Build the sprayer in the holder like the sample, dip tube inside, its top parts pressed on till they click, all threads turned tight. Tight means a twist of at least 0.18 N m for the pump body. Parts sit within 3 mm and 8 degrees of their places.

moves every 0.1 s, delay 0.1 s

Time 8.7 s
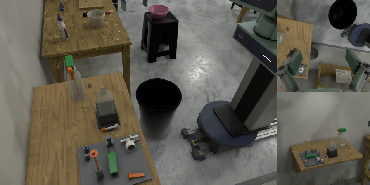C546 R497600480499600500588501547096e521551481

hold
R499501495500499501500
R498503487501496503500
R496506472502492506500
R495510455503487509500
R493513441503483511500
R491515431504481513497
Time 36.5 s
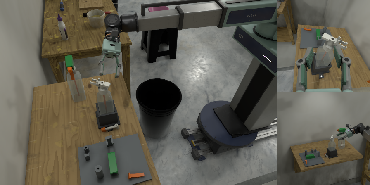C546 R473629406501544410405472485049e497604461

R500481499519484510497
R499482497519484510497
R499482495519484510500
R498483493519484510500
R497483492519484510500
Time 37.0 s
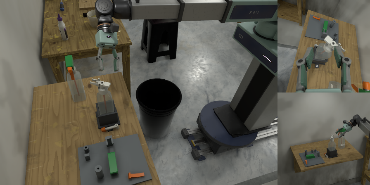C546 R472623405511566426415467458049e491587452

R496484491520484510500
R496485489520484510500
R496487487520484511500
R496488486519484511500
R495491485519484510500
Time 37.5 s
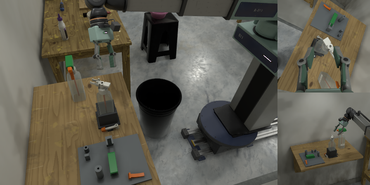C546 R471617401514585448431471434046e487573437

R494493484519484510497
R493497484519485510500
R494500483520485510500
R494504485520485510500
R495509487520484510500
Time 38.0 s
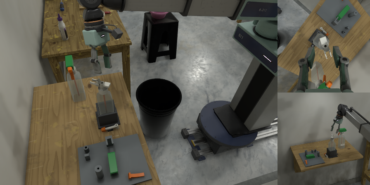C546 R469616395510596474450483415043e486566418

R496513490519484510500
R497515494518485510500
R498513496514488508500
R498510498511491506500
hold
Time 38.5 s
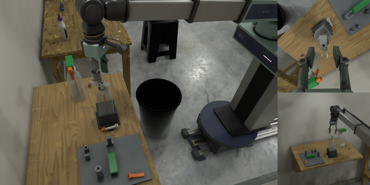C546 R467621392501600497468498405043e489568404

hold
hold
R500501500
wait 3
R500503500
R500507500500500500492
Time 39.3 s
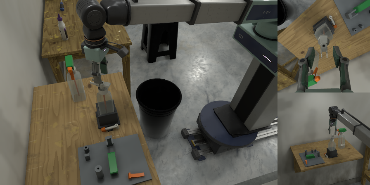C546 R467622392500600500470500405043e489569402

R500513500
R500518500500500500492
R500521500
R500520500
R500515500
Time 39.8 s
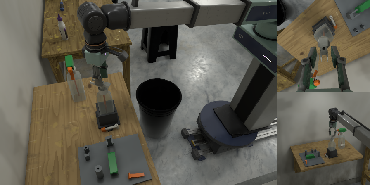C546 R467627392500600500470500405034e489574402

R500510500
hold
hold
hold
R500500500500500500466
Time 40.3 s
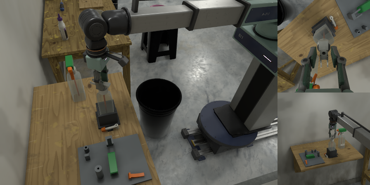C546 R467630392500600500470500405034e489577402

hold
hold
hold
hold
hold
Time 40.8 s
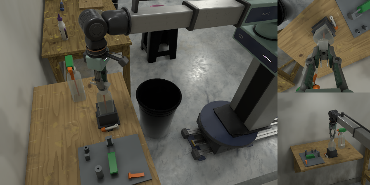C546 R467630392500600500470500405019e489577402

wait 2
R500500500500489500500
R500499500500479500500
R500498500500479500500
R501496500500482500500
R501496500500471500500
R501495500500454500500
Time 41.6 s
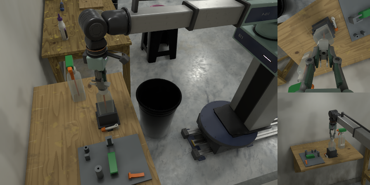C546 R467630392500600500486500401020e490576403

R501496500500440500500
R501496500500432500500
R500500500500431500500
R499501500500431500500
R500500500500432500500
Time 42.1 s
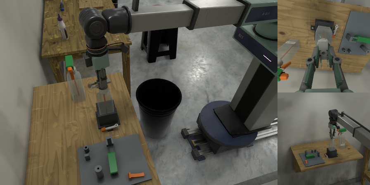C546 R467629392500600500559500419019e490576402

R500500500500433500500
R500500500500433500500
R500500500500432500500
R500500500500432500500
R500500500500434500500
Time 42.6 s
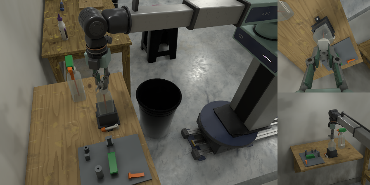C546 R467629392500600500600500495019e490576403

R500500500500446500500
R500500500500460500500
R500500500500476500500
R500501500
R500504500
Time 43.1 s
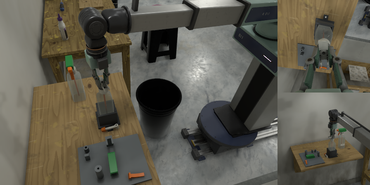C546 R467629392500600500585500552019e489576403

R500506500500498500500
R500506500
hold
hold
hold
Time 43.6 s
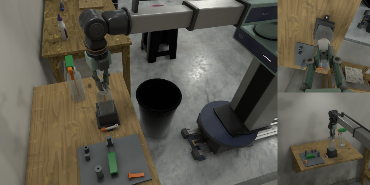C546 R467630392500600500584500555019e489577402

hold
hold
R500502500500523500500
R500502500500545500500
R500503500500564500500
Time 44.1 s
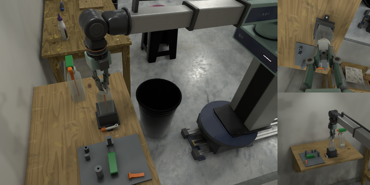C546 R467631392500600500588500547019e489577402

R500503500500573500500
R500503500500576500500
R500503500500577500500
R500503500500578500500
R500503500500578500500
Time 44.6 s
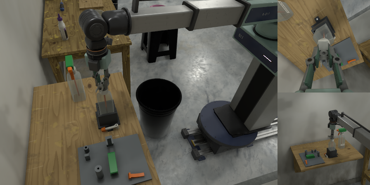C546 R467631392500600500590500457019e489577402

R500503500500578500500
R500503500500578500500
R500503500500578500500
R500503500500578500500
R500503500500578500500
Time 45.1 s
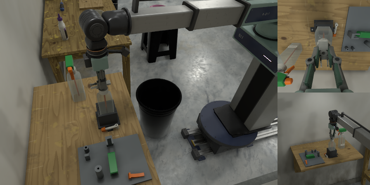C546 R467631392500600500512500401019e490577402

R500503500500578500500
R500503500500578500500
R500503500500578500500
R500503500500578500500
R500503500500577500500
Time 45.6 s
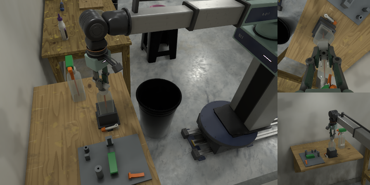C546 R467631392500600500422500437019e490577402

R500503500500577500500
R500503500500578500500
R500503500500578500500
R500503500500576499500
R500503500500566499500
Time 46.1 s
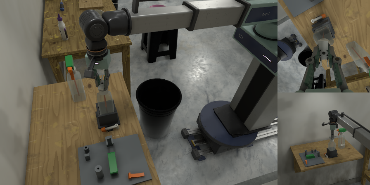C546 R467631392500600500405500532019e489577402

R500503500500554500500
R501502500500535500500
R501502500500520500531
hold
hold
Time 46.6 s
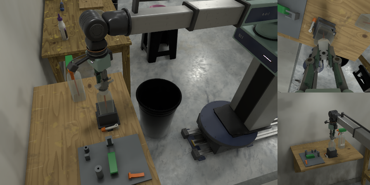C546 R467631392500600500438500578019e490577402

hold
hold
hold
hold
hold
R500491500
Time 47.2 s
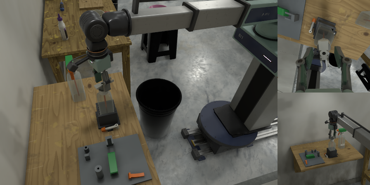C546 R467632392500600500439500580050e490578402

R500483500500496500500
R500483500500478500500
R500489500500456500500
R499496500500438500500
R499499500500428500500
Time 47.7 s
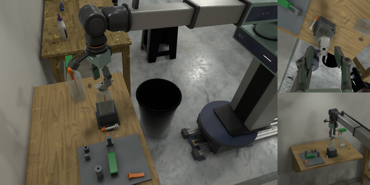C546 R467627392500600500416500555050e490574402

R500499500500425500500
R500500500500424500500
R500500500500423500500
R500500500500423500500
R500500500500423500500
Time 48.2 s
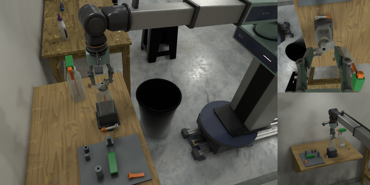C546 R467627392500600500409500460050e490573402

R500500500500423500500
R500500500500423500500
R500500500500423500500
R500500500500423500500
R500500500500423500500
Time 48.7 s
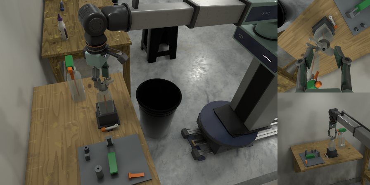C546 R467627392500600500486500401050e490573403

R500500500500423500500
R500500500500423500500
R500500500500423500500
R500500500500423500500
R500500500500423500500
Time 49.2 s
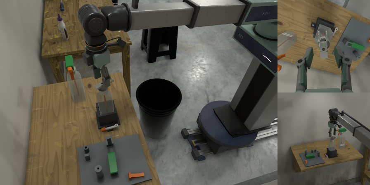C546 R467627392500600500576500435050e489573403

R500500500500423501500
R500500500500423501500
R500500500500423500500
R500500500500423500500
R500500500500423500500
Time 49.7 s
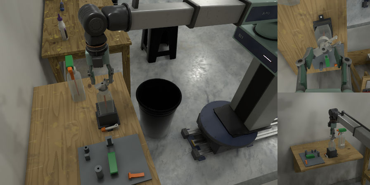C546 R467627392500600500595500530050e489573403

R500500500500423500500
R500500500500424500500
R500500500500424500500
R500500500500425500500
R500500500500434500500
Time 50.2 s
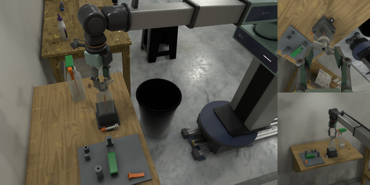C546 R467627392500600500526500597050e489573402

R500501500500447500500
R500505500500466500500
R500511500500481500497
R500520500
R500528500
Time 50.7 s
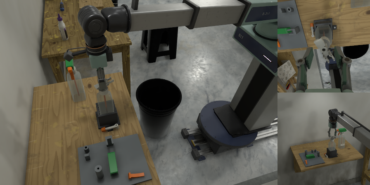C546 R467629392500600500478500598047e489576402

R500528500
R500524500
R500514500
R500508500
hold
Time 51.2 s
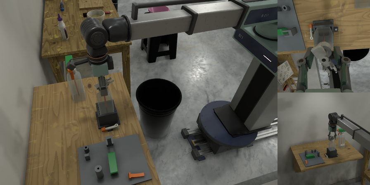C546 R467638392500600500477500597047e489583402

hold
R500500500500501500460
R500500500500500500460
R500500500500500500460
hold
R500500500500500500465
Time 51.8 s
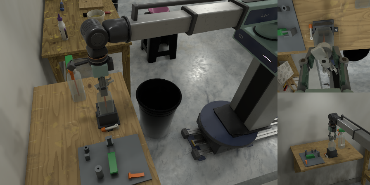C546 R467638392500600500478500597035e489583402

hold
R500500500500504500500
R500500500500523500500
R500500500500544500500
R500500500500562500500
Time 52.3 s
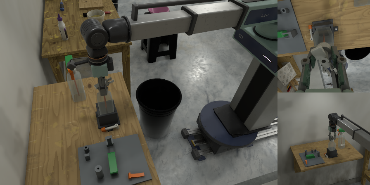C546 R467638392500600500495500600034e489583402

R500500500500571500500
R500500500500575500500
R501501500500577500500
R501501500500577500500
R501501500500577500500
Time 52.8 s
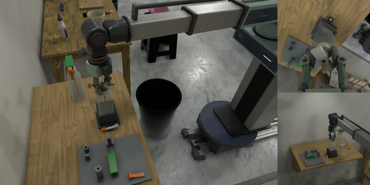C546 R467638392500600500579500561034e490583403

R500501500500577500500
R500501500500577499500
R500501500500577499500
R500501500500577499500
R501501500500577500500
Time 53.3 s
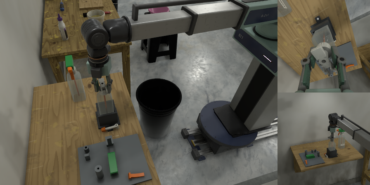C546 R467638392499600500594500466034e490583403

R501501500500577500500
R501501500500577499500
R500501500500577499500
R500501500500577499500
R500501500500573500500
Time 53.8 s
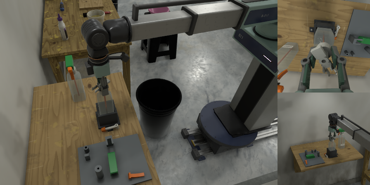C546 R467638392500600500521500402034e490583402

R500501500500555500500
hold
hold
hold
hold
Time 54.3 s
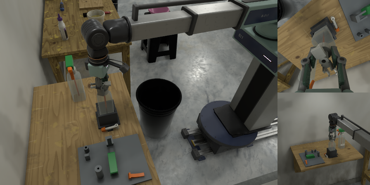C546 R467638392500600500474500403034e490584402

hold
R500501500500523500500
R500501500500545500500
R500501500500565500500
R500501500500572500500
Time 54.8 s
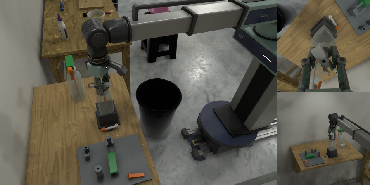C546 R467638392500600500443500418034e490584403

R500501500500575500500
R501501500500576500500
R501501500500577500500
R501501500500577499500
R500501500500577499500
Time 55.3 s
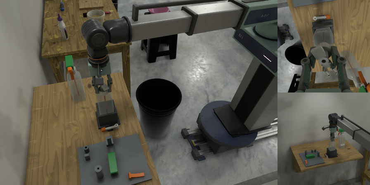C546 R467638392499600500400499503034e490584403

R500501500500575499500
R500501500500566499500
R501501500500553499500
R501500500500535499500
R501500500500519500515
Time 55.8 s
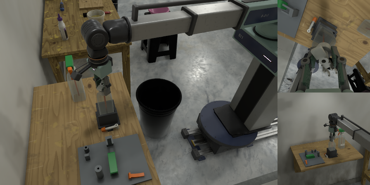C546 R467638392500600500434500575034e490584403

hold
hold
R499500500
R499498500
R499490500
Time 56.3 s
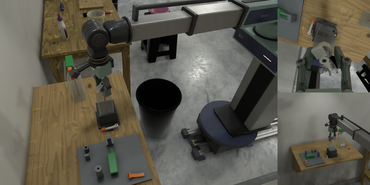C546 R467638392500600500440500580050e490584402

R500479500
R500470500
R500468500500496500500
R500475500500479500500
R500485500500459499500
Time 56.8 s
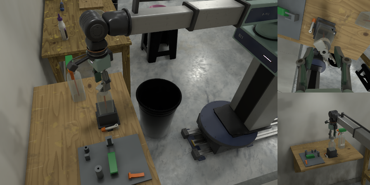C546 R467629392500600500436500577050e490575402

R500494500500442499500
R500499500500434500500
R500500500500431500500
R500500500500430500500
R500500500500429500500
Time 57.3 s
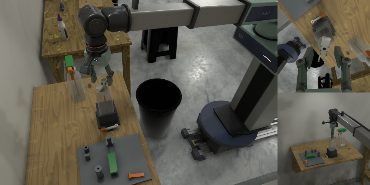C546 R467628392500600500400500506050e490574402

R500500500500429500500
R500500500500428500500
R500500500500429500500
R500500500500429500500
R500500500500429500500
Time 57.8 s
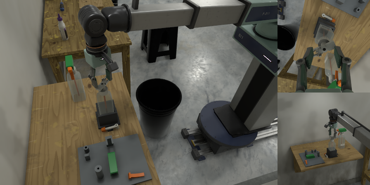C546 R467628392500600500436500423050e490574402

R500500500500429500500
R500500500500429500500
R500500500500429500500
R500500500500428500500
R500500500500428500500
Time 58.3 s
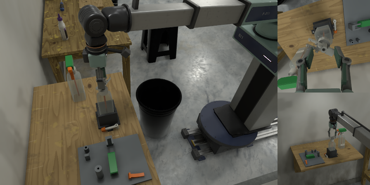C546 R467628392500600500524500403050e490574403

R500500500500430500500
R500500500500439500500
R500501500500450500500
R500505500500467500500
R500511500500482500497
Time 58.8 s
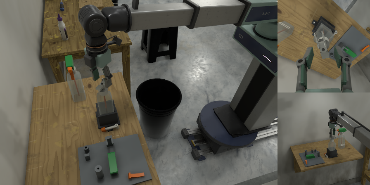C546 R467628392500600500585500447050e490574403

R500520500
R500528500500497500497
R500528500500499500500
R500524500
hold
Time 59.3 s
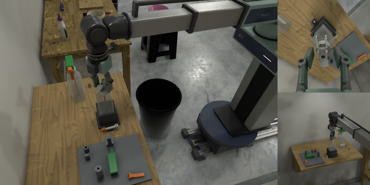C546 R467637392500600500588500453047e490582403

R500508500
hold
hold
R500500500500500500460
R500500500500500500460
